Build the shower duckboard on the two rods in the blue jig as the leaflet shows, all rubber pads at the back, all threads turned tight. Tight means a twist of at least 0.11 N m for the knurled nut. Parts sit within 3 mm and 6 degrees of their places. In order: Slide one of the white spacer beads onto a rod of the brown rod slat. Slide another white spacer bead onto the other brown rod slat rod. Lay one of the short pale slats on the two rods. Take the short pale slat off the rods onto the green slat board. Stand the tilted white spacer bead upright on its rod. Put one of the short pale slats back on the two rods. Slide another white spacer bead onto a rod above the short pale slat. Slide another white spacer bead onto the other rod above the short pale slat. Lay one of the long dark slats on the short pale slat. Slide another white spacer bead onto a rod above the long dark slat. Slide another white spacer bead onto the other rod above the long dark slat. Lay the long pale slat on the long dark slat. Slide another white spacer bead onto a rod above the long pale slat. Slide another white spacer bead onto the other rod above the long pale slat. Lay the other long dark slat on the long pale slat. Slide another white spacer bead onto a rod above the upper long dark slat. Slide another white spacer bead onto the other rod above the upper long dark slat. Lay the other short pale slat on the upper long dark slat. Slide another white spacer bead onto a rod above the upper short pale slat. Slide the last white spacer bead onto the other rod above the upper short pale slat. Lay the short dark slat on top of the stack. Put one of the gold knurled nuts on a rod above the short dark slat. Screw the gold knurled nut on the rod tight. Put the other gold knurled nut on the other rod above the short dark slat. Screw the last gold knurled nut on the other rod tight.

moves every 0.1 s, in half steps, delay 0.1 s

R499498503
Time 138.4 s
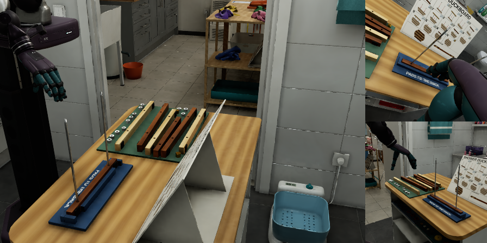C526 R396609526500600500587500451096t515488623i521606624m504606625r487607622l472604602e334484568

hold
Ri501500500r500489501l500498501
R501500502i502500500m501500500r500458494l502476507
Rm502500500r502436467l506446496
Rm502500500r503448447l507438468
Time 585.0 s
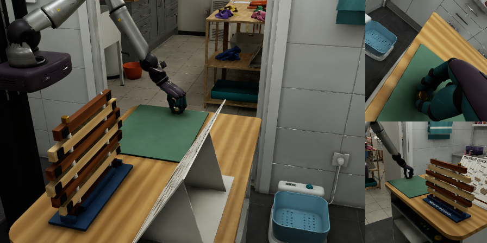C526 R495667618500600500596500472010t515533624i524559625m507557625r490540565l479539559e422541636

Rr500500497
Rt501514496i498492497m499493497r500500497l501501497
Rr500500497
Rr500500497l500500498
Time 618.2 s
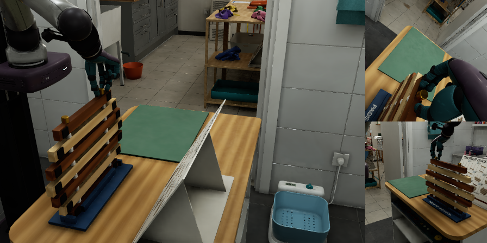C526 R442598503500600500529500596027t515526624i523568626m507568625r490541566l479539559e377523534

Ri500493500m500495500
Rt499504500i500493500m500495500
Rt499504500i500494500m500495500
Rt500504500i500498499m500495500
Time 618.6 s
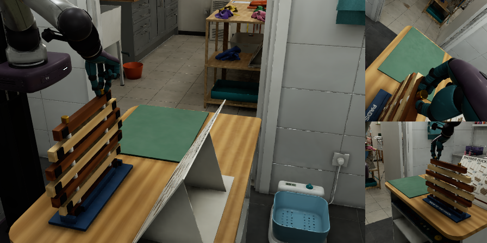C526 R442598503500600500529500596014t515532624i524560626m507561626r490541566l479539559e377523534

Rt500505500m500495500
Rt500502499i500495498m500499499
Rt501507498i499492498m500497498r500500499l500500499
Rt501509497i499490498m499495497r500500497l500500497
R498498501500502500500i498492498l501500497
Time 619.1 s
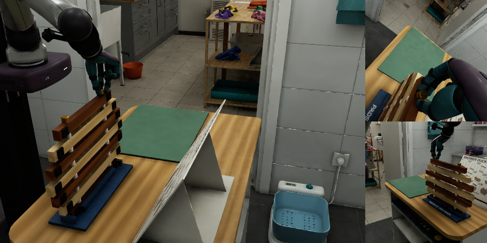C526 R442598503500600500529500596010t515533624i525559626m506558625r490541564l479539558e377523534

R498498501500512500500t501510497i498492498r500500497
R496498501498526501500m500498499r500500497l501501498
R496498501498548501500t501509497l500500498
R496498501500566500500t502510497i498491497m500497499r500500497l500500498
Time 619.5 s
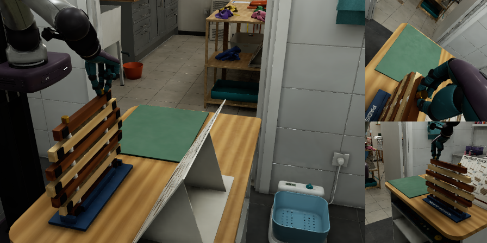C526 R442598503499600500548500588009t514534624i524559626m506558625r490540561l479539555e374520536

R497498503499584498500t503511497l500500498
R497498503499598498500t503512496i498491497m500495498r500501497l500501498
R497498503499606498500t504513496i498491497l500501498
R497498503500608500500r500501498l500501498
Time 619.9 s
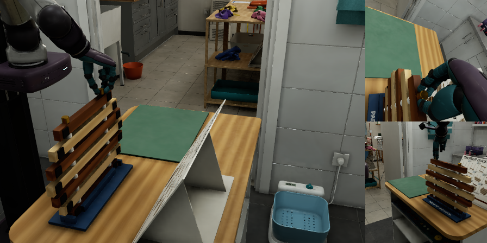C526 R442598503500600500586500552008t513534624i524558626m506558625r490541558l479540553e367510546

R497498503500608500500m500495498r500501498
R497498503498608501500l500501499
R497498503498608501500
R497500503498606501500
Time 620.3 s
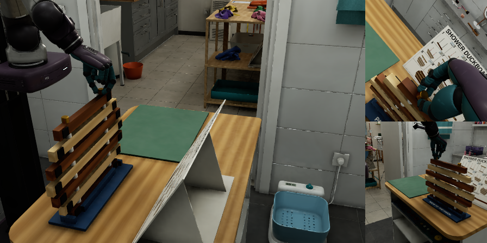C526 R442598503499600501599501486008t514534624i524558626m506558625r490542556l478541551e366501562

R497500503498596501500
R498500505498582501500i498491497r499501499
R500500504498572501500
R500500504498566501500
